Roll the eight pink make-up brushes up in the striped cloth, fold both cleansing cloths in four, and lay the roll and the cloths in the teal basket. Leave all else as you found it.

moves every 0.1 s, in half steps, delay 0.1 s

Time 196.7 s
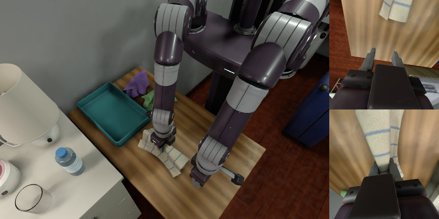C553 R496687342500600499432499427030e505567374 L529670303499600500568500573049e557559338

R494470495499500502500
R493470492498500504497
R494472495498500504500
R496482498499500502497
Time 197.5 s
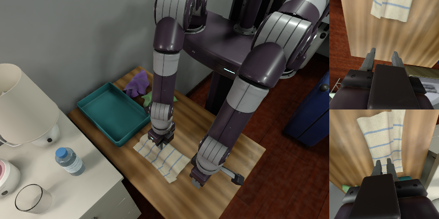C553 R494679340498600498432497427018e505562375 L529670303499600500568500573049e557559338

R501498503
R501498503500500500497
hold
R499498502500500500497
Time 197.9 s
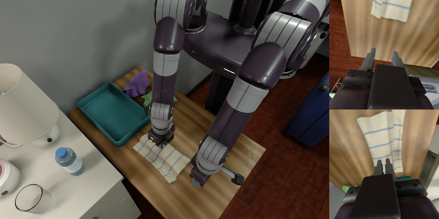C553 R494679340498600498432497427012e505562375 L529670303499600500568500573049e557559338

hold
R501498503500500500497
hold
R501498503500500500506
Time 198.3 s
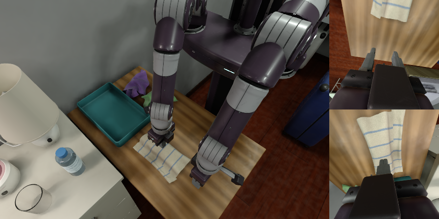C553 R494679340498600499432497427000e505562375 L529670303499600500568500573049e557559338

R497500505 L496500509
R494500508498500499507 L487504516500500500495
R487500512 L475510528
R483502516501500498505 L465514538500500500490
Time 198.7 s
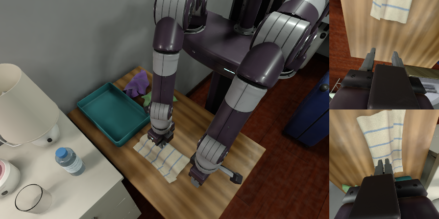C553 R493679341498600498432497427008e504562376 L527671305500600500568500573044e555560340

R480502517 L462516544
R480502517501500498506 L461516543500500500495
R482502518501498498500 L461518543
R481502520503498499504 L461518546500500500496
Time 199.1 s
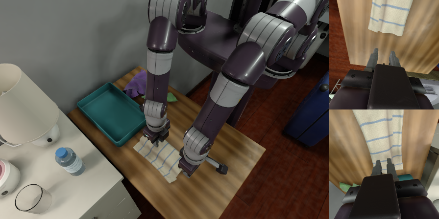C553 R489680344499600499432499427019e500562377 L518675314500600500568500573034e549563344

R481506515 L461516546
R482510513500500500503 L461516543499500502497
R486516511 L461520541
R489520508 L466526541500500500500
